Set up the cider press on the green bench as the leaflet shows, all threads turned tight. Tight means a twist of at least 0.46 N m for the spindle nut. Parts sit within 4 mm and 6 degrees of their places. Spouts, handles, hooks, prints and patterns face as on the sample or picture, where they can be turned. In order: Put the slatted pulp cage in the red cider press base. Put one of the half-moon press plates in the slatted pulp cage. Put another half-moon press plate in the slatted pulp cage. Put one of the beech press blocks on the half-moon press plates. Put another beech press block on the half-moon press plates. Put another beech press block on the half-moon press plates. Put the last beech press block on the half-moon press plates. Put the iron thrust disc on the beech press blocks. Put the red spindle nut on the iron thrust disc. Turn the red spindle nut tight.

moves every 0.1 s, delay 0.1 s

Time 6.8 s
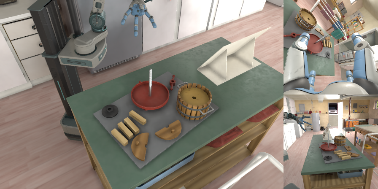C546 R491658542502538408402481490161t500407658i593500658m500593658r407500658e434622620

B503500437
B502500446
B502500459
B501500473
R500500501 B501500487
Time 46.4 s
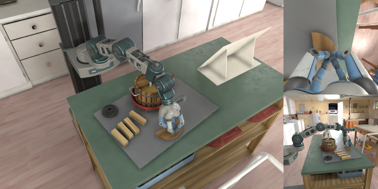C546 R534732415519594471478476406011t500485656i515500657m500514657r486500658e474661487

R500494500i461500469
R500483500
R499468502498500499500
R497457506496501496500
R495452514494501494500
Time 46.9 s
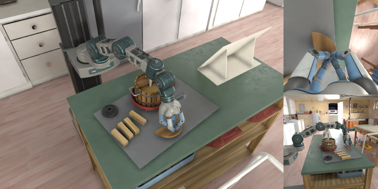C546 R533725415519594471478475406009t500486656i515500657m500514657r487500657e473658488

R491452520493502493500
R489457528495502495500
R487462534498502497500
R485467538500502499500
R483472542501502500500
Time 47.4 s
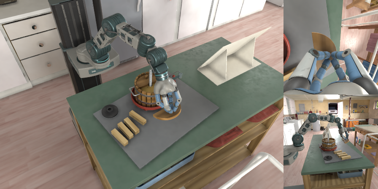C546 R529702426528588461472469409009t500486656i515500657m500514657r487500657e461635503

R483477545501502500500
R482481546501502500500
R482484546503502502500
R482488545505502504500
R485496541507502506500
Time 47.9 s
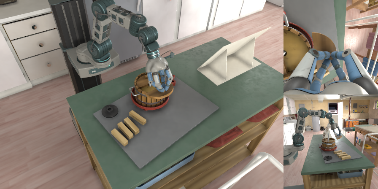C546 R520690449527588461469470410009t500486656i515500657m500514657r487500657e449623521

R488505535507502508500
R491511524506502508500
R496514513504501505500
R498513505
R499509502501500501500
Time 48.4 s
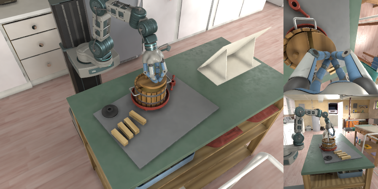C546 R514692465517593469469475408009t500486656i515500657m500514657r487500657e447621528

R500504501501500501500
hold
hold
hold
R499501502i461499470m500462469r539499469
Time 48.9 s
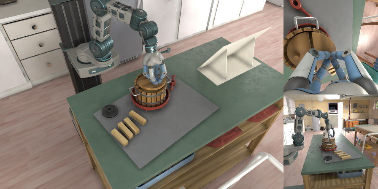C546 R514695465516594470469476408009t500486656i515500657m500514657r487500657e447622527

R498503504501499500500
R497506505502499500500
R497508503503499501500
R499511502
R499513501
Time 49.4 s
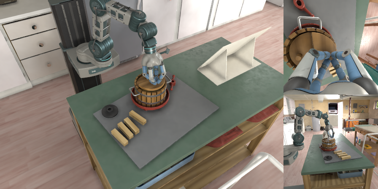C546 R513698467516595473471478407009t500486656i515500657m500514657r487500657e447622527

R499513500i461499470r539499469
R500511499i461499470r539499469
R500510500i461499470r539499469
R500507500i461499470m500462468r539499469
R499505500i461499470r539499469
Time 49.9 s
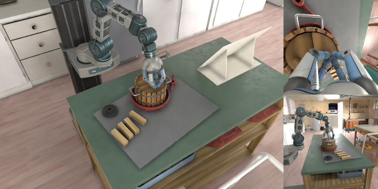C546 R513704467515595473471478407009t500486656i515500657m500514657r487500657e448622526

R499504500i461499470r539499469
R500502500i461499470r539499469
Ri461498470r539498469
Ri461498470r539498469
Ri461498470r539498469
Ri461498470r539498469
Rt500513493i478499487m500479486r522499487
Rt500501500i501500500m500501500r501500500
Rt500498500i502500500m500502500r498500500
Rt500496500i504500500m500504500r496500500
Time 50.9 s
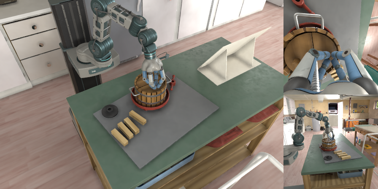C546 R513705467515595473471478407012t500485657i516500657m500515657r485500658e448622526

Rt500494499i505500499m500506499r493500499
Rt500493501i505500500m500506500r492500500
Rt500496501r495500500
Rt500499501
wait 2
R500487500t500493500i507500500m500507500r493500500
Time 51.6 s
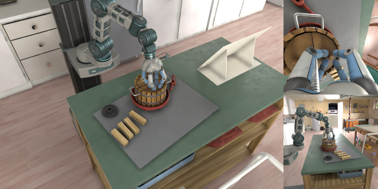C546 R513705467515595473471478407026t500478657i522500657m500522657r477500657e448622526

R501474498
R506468488502502500500
R511472476504505500500
R513490461506508501500
R510508454508510502500
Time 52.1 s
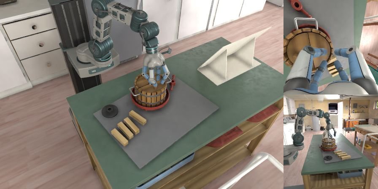C546 R515694463515596475468481407039t500471657i529500657m500529657r471500658e450623523

R494521455508512502500
R476525460508512502500
R462524468508512501500
R459526473508512502500
R463533479507511503500
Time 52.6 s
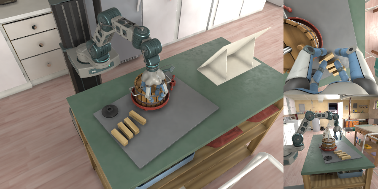C546 R509703442507599487450493414040t500471657i529500657m500529657r471500658e457631504

R470538484507511503500
R479539489506510502500
R487536493505508502500
R494529497503505502500
R498520499
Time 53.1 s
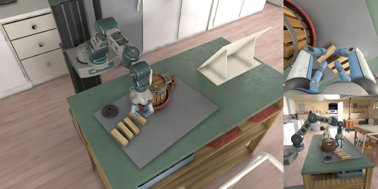C546 R495722434501600499435500424040t500471657i529500657m500529657r471500658e455637492

R499512500
R500507500
R500503500500500500500
hold
hold
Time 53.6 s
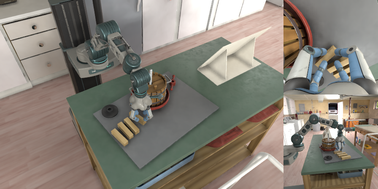C546 R494728434500600500433500426040t500471657i529500657m500529657r471500658e456640491

Rt500501500i510500500m500499500r491500500
Ri516500503r485500502
Ri517500503r483500503
Ri518500502r482500502
Ri518500501r482500501
Ri518500500r482500500
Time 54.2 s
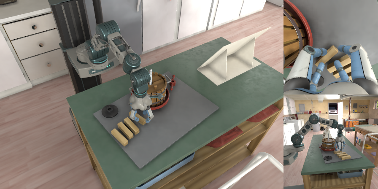C546 R494728434500600500433500426038t500472657i546500660m500528657r454500660e456639491

Ri518500499r482500499
Ri518500498r482500498
Ri518500497r482500497
Ri518500496r482500496
Ri518500496r482500496
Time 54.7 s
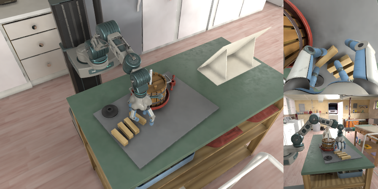C546 R494728434500600500433500426038t500472657i572500659m500528657r428500659e456639491

Ri518500495r482500495
Ri517500494r483500494
R500504500i515500494r484500494
R500511501i512500495r488500495
R500515501i509500496r491500496
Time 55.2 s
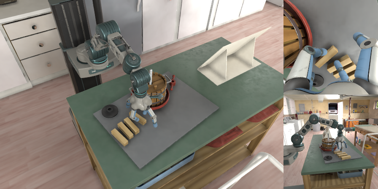C546 R494729434500600500433500426038t500472657i597500652m500528657r403500652e456640490

R500514501i507500497r492500497
R500511500i506500497r494500497
R500508500i505500498r494500497
R500505500i505500498r494500497
Ri504500498
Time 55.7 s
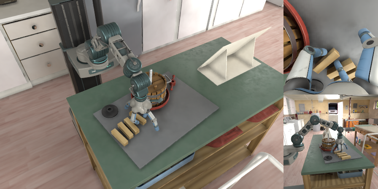C546 R494735434500600500433500426038t500472657i608500647m500528657r391500647e457641489

Ri504500498r496500498
Ri505500498r496500498
Ri504500498r496500497
Rt500511500i504500497m500493501r496500497
Ri506500496r496500497
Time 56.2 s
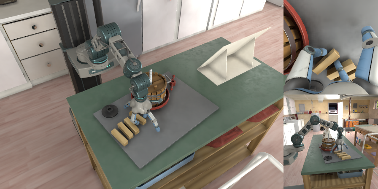C546 R494736434500600500433500426038t500472657i616500644m500528657r384500643e457641489

Rt500509500i505500497m500493501r497500499
Rm500494500
Rt500503500i502500499m500490499r497500499
Rt500504499m500489497
Rt500506498m500487495
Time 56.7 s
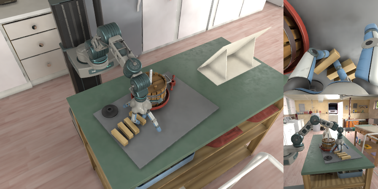C546 R494735434500600500433500426023t500481658i621500640m500522659r379500641e457641489

Rt500507497m500484493r499500498
Rt500508496r497500497
Rt500510495r497500497
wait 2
R500487500499500499500
R500472500498501498500
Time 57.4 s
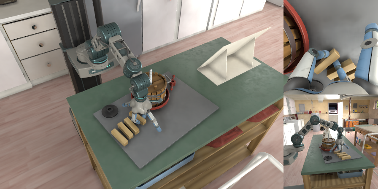C546 R494735434500600500433500426021t500481658i622500640m500521659r375500637e457641489

R499457501494502496500
R499450502490502493500
R500446504489503491500
R501445504490504492500
R502445504494504495500
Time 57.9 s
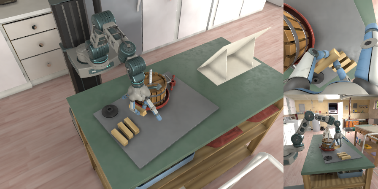C546 R494714435509599487431497428021t500481658i622500640m500521660r375500637e449630501

R503445506498504497500
R504445508500504498500
R506445510501504499500
R509447513502504499500
R511449517502504499500
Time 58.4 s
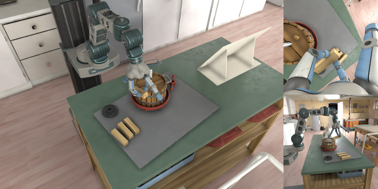C546 R496685438515597481425498433021t500481658i622500640m500521660r374500637e445625510

R514453524502504499500
R519459531502504498500
R524474539502504498500e512498518
R526489544502504498500
R528505547503504498500
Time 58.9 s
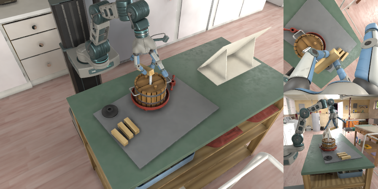C546 R504663452516597482420502440021t500481658i622500640m500521660r374500637e448625513

R525517544503504498500
R520531535503504498500
R518541530503504499500
R513545521505503503500
R508544512508503508500
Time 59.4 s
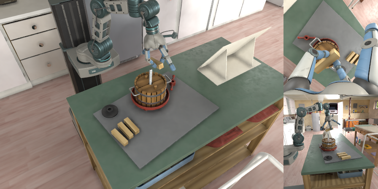C546 R517674473518597486416507446021t500481658i622500640m500521660r374500637e447622524

R505538506509502510500
R503531502508502510500
R501524500506501508500
R501519500504500505500
R500513500
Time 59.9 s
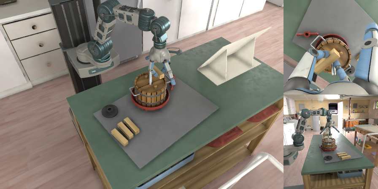C546 R519692477502600498413501450021t500481658i622500640m500521660r374500637e458626518

R499507500
hold
hold
hold
R498502499
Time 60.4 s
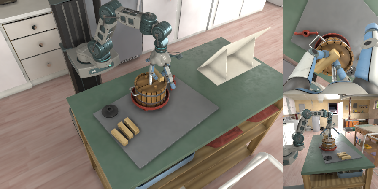C546 R519696477500600500414500450021t500481658i622500640m500521660r374500637e459627517

R497505498500501500500
R497508497
R497510498500502500500
R498512499
R499512500
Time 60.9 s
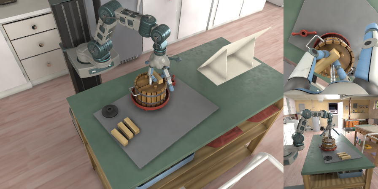C546 R518700476500600500413500452021t500481658i622500640m500521660r374500637e458627517

R500511500
R500508500
R500506500
R500504500
hold
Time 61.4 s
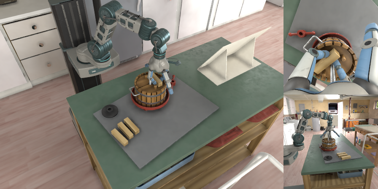C546 R518705476500600500412500452021t500481658i622500640m500521660r374500637e459627516

hold
Rt500488500m500508501
Rt500490497m500507499
Rt500490497
Rt500493499m500507499
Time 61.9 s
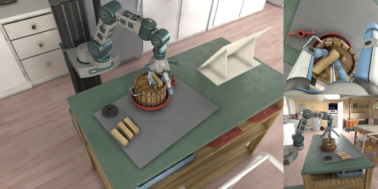C546 R518705476500600500412500452034t500473656i622500640m500525659r374500637e459627516

Rt500498502
Rt500501502m500503499
hold
Rm500500499
hold
hold
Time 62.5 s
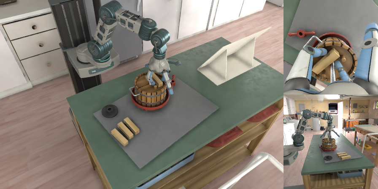C546 R518705476500600500412500452041t500471657i622500640m500530658r374500637e459627516

R500488500
R499475498
R493467492500495500500
R487468483501490501500
R484478477501486501500
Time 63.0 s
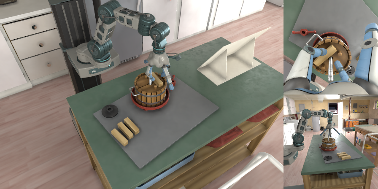C546 R516695474500600500415500447041t500471657i622500640m500530658r374500637e457627516

R483491476500483500500
R484500477500481500500
R483503477500481500500
R484505477500481500500
R484505477500481500500
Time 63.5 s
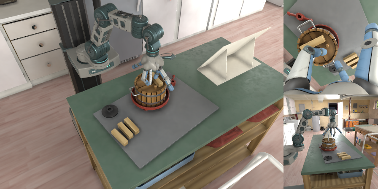C546 R507692462500600500436500423041t500471657i622500640m500530658r374500637e453628510

R484506478500481500500
R484507478500482500500
R484508478500482500500
R485508478500481500500
R485509478499481500500
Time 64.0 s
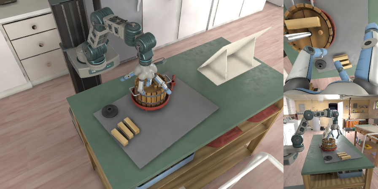C546 R499695450500600501466501406041t500471657i622500640m500530658r374500637e450629503

R485510478499481500500
R485511479500481500500
R485511479500481500500
R485513480500482500500
R486514481500482500500
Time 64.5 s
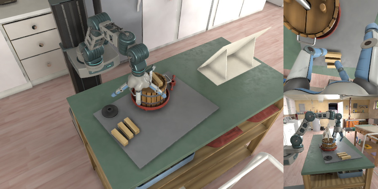C546 R491701439500600500500500400041t500471657i622500640m500530658r374500637e446632495

R487516482500481500500
R488518482499481500500
R489520484499481500500
R490521486500481500500
R491522488500482500500
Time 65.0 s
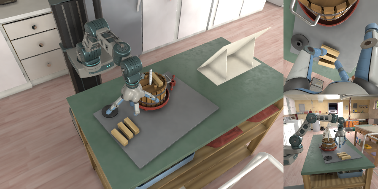C546 R485710430500600500534500406041t500471657i622500640m500530658r374500637e444636489

R492523490500483500500
R495523492500485500500
R496523494500487500500
R498521497499491500500
R499517499499495500500
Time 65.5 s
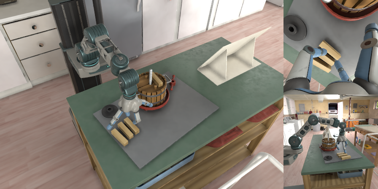C546 R482722425500600500559501419041t500471657i622500640m500530658r374500637e443640483

R499511499
R499507499
hold
hold
hold
Rt500481501m500511501
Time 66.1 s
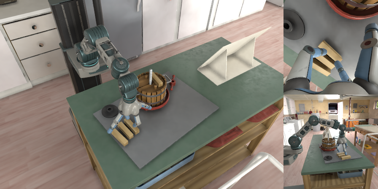C546 R481727425500600500561500421041t500471657i622500640m500530658r374500637e443641482

Rt500475503m500516503
Rt500475503m500516503
Rt500476500m500516502
Rt500481498m500514500
Rt500487497m500512499
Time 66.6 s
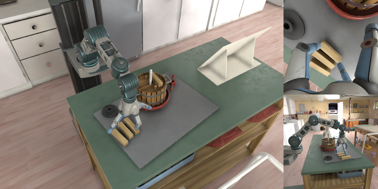C546 R481727425500600500561500421085t500443660i622500640m500547660r374500637e443641482

Rm500512499
Rm500512498
Rm500512498
Rm500509498
hold
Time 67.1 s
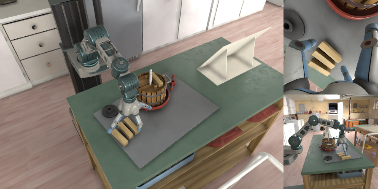C546 R481727425500600500561500421116t500430657i622500640m500565659r374500637e443641482

hold
R500507501
R500514501
R500516500
R500514500
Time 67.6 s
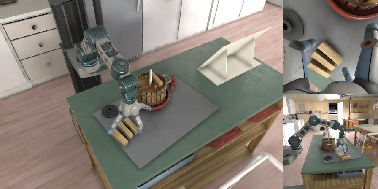C546 R481730425500600500561500421122t500430657i622500640m500570658r374500637e443642482

R500510500
R500506500
hold
R500501500
hold
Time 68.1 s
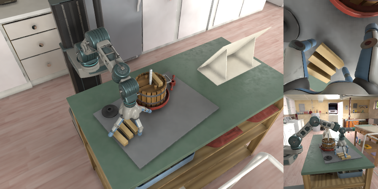C546 R481734425500600500561500421122t500430657i622500640m500570658r374500637e444643481

hold
hold
Rt500512500m500486500
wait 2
Rt500504500
Rt500505501m500492500
Rt500508500m500489499
Rt500509500m500486499
Rt500511499m500484499
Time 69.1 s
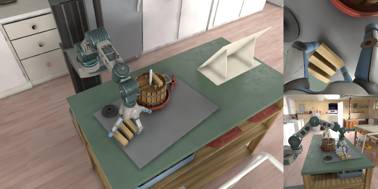C546 R481734425500600500561500421099t500441658i622500640m500559658r374500637e444643481

Rt500512499m500483499
Rt500513498m500483498
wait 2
R500488500
R500474500
R500460502500501500500
R500453504
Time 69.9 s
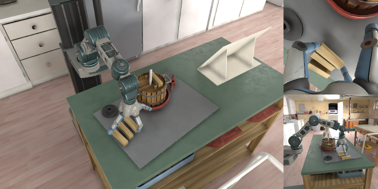C546 R481727425500600500561500421099t500443657i622500640m500560658r374500637e443641482

R502449507500502500500
R504450511501503500500
R507452518501503500500
R509455524500503500500
R512463533500503500500
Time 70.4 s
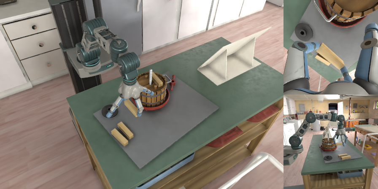C546 R483701431500600500557500418099t500443657i622500640m500560658r374500637e442635489

R515473541500503500500
R517484546501503501500
R518492548501503501500
R518498548
R516502546500502500500e495491523
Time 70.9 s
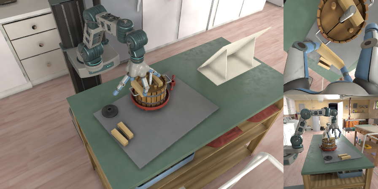C546 R492691454500600500553500415099t500443657i622500640m500560658r374500637e441627504

R514504541500502500500
R511504532501502500500
R509505524
R506506515
R503505508
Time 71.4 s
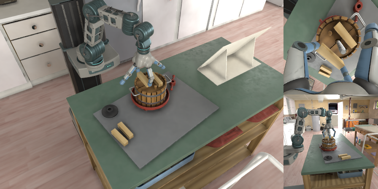C546 R498693471500600500550500414099t500443657i622500640m500560658r374500637e440623513

R501504503
hold
hold
hold
R501502501500501500500
